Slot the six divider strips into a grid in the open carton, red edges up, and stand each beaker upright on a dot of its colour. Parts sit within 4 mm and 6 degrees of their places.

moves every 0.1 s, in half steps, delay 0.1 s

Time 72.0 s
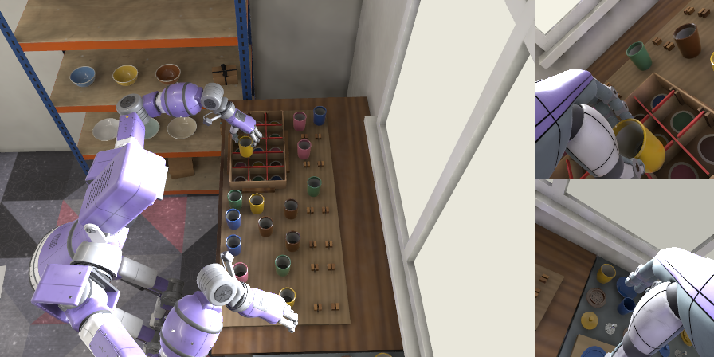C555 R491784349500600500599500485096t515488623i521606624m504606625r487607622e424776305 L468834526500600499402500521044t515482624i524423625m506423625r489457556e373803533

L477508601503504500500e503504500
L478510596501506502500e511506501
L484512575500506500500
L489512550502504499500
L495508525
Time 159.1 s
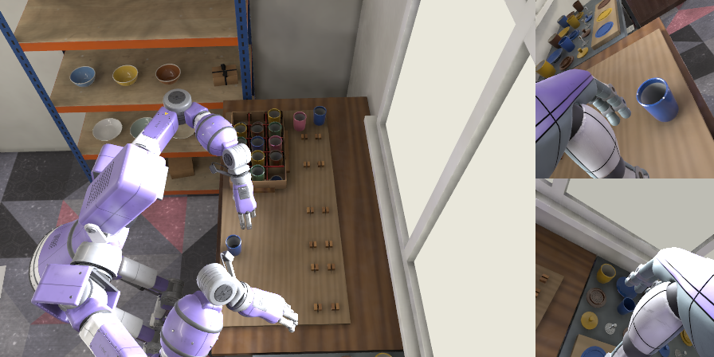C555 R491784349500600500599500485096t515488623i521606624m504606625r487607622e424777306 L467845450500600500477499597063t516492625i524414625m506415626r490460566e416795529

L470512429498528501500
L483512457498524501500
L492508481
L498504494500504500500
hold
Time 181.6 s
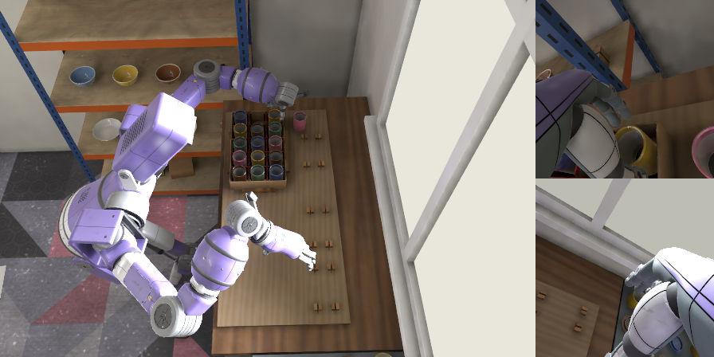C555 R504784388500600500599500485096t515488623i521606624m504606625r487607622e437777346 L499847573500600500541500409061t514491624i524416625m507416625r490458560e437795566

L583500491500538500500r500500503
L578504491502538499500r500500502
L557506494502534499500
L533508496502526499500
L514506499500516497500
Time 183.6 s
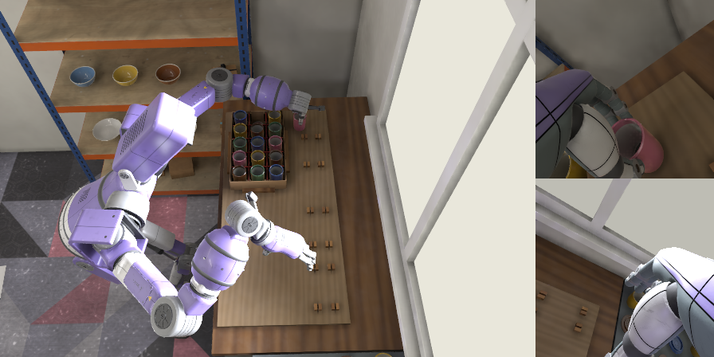C555 R504784388500600500599500485096t515488623i521606624m504606625r487607622e437777346 L520853570500600500502500400043t515481624i524424625m506423625r490460564e447798559

L486428501t503467490r500500497e486472511
L474412500500502500500t503469491i498517497m500517496r500500497e474466519
L457426501500510500500t502472492i498515497m500515496r500500497
L446448503500522500500t502475494i499513498m500513497
L436464504500530500500t502478495i499511498m500511497r500499497
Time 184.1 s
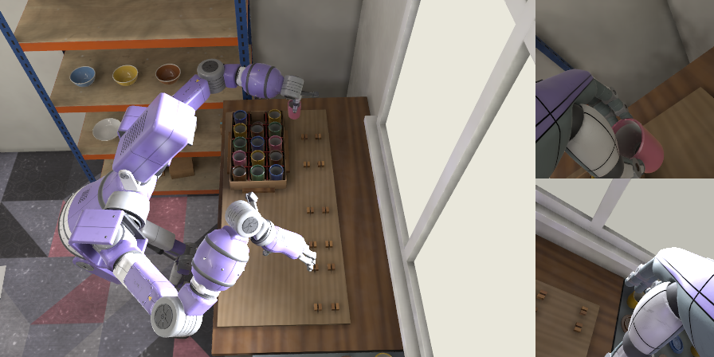C555 R504784388500600500599500485096t515488623i521606624m504606625r487607622e437777346 L513835571500600500496500400043t515482624i524424625m506423625r490460559e441792564

L426476504500534500500t501480496i499510498m501510497
L416488504500532500500t501482497m501510498
L407498504500530503500t501483497i499509499m500509498r500499499
L407504504500530503500
L411508505498532501500t501480496i498509499m500509498r500498499
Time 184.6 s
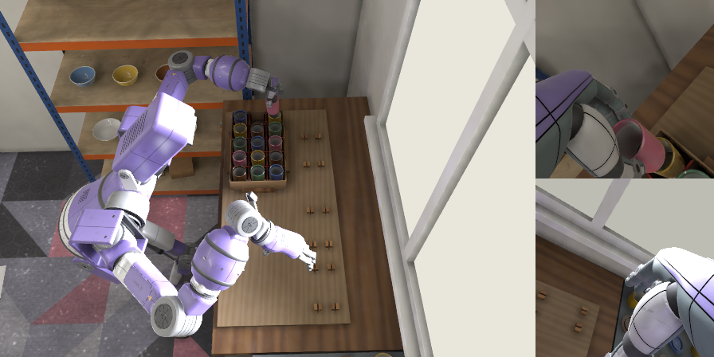C555 R504784388500600500599500485096t515488623i521606624m504606625r487607622e437777346 L490831572500600501466501406044t515483624i524425625m506423625r490458556e415791574

L437514502498528501500t501478495i498510498m500510497e410506504
L463516502498520501500
L486512501500510500500t502478495m500511497
L496504501500504500500t502476495i499511498
L500500500i499512498m500512497
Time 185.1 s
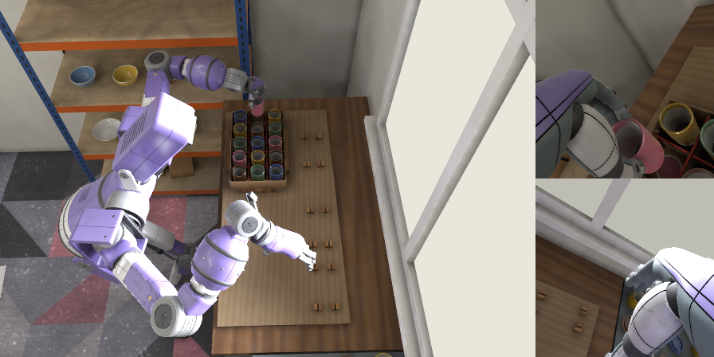C555 R504784388500600500599500485096t515488623i521606624m504606625r487607622e437777346 L478834573500600501449501414044t515482624i524424625m506423625r490457556e393792575

hold
L502502499
L502514499
L499532498
L499546498
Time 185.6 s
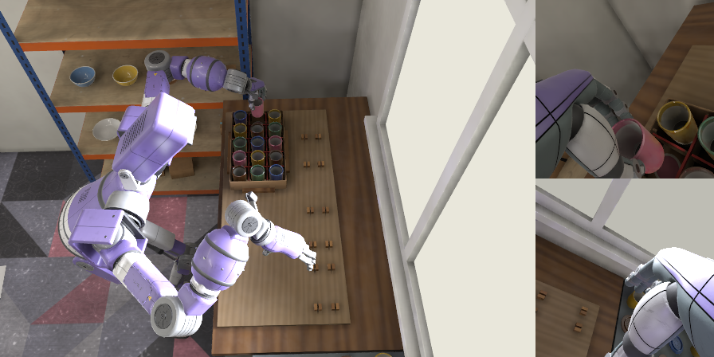C555 R504784388500600500599500485096t515488623i521606624m504606625r487607622e437777346 L478836572500600500449500414044t515482624i524425625m506423625r490457556e393792575

L499554498
L500556500
L500552500
L500542500
L500526500
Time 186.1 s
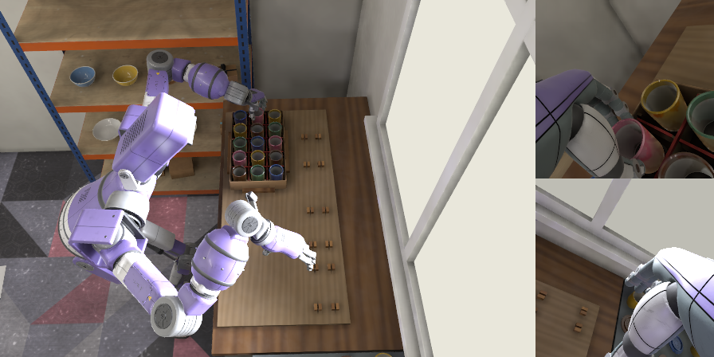C555 R504784388500600500599500485096t515488623i521606624m504606625r487607622e437777346 L478851572500600500449500414044t515482624i524425625m506423625r490457556e394791575

L500512500t502477495i498511498m500511497
hold
hold
Lt501483497i499508499m500508498
L500498500t500494499i500503499m500503499
Lt500501500i500499500m500499500
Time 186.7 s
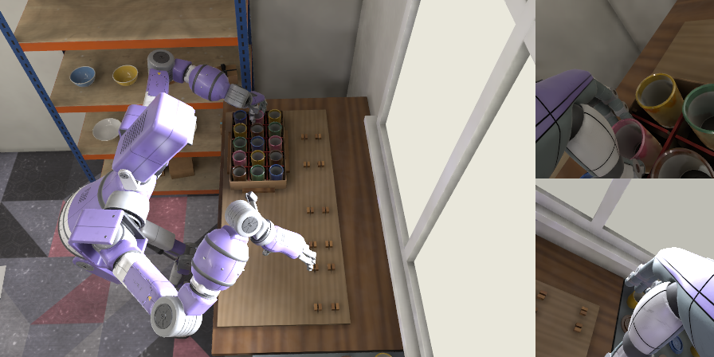C555 R504784388500600500599500485096t515488623i521606624m504606625r487607622e437777346 L478853572500600500449500414044t515483624i524424625m506423625r490457556e394791575

L500496500t500501500i500499500m500499500
L500480500t500501500i500498500m500498500
L498460501t500502500i500498500m500498500e492506499
L493438504t500505500i500494500m500495500r500501502e483508498
L482422507t500507500i500493500m500494500r500501505
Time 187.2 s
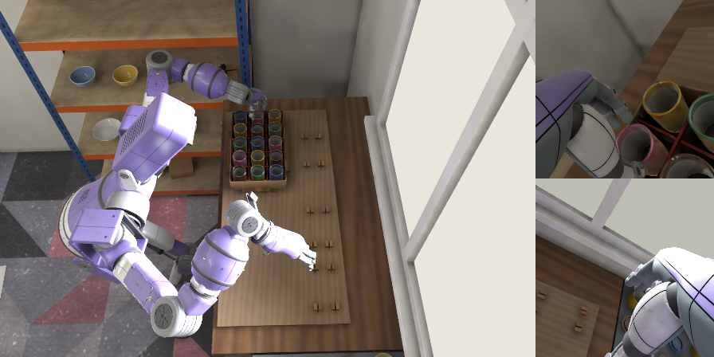C555 R504784388500600500599500485096t515488623i521606624m504606625r487607622e437777346 L478847572500600500449500414050t515486624i524421625m506420625r490457556e393792575

L464422516r500501505
L449434526r500501505
L435444535r500501505e432506486
L429452537r500501504e428512481
L428460535r500501503
